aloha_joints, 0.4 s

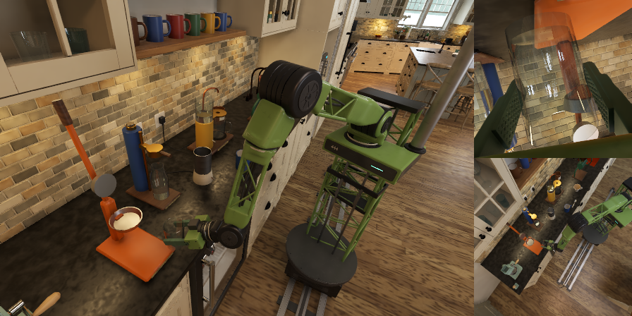R joints 1 65 101 58 -60 -13, 994 -197 92, 55 -75 -38, 81 59 0, 70. Torso joints 907. Base. Camera 1228 359 816, -57 -60 -56, -75 65 6
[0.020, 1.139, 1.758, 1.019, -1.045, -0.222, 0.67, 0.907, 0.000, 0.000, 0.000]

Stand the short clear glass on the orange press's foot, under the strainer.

[0.029, 1.174, 1.616, 1.061, -0.989, -0.326, 0.55, 0.907, 0.000, 0.000, 0.000]
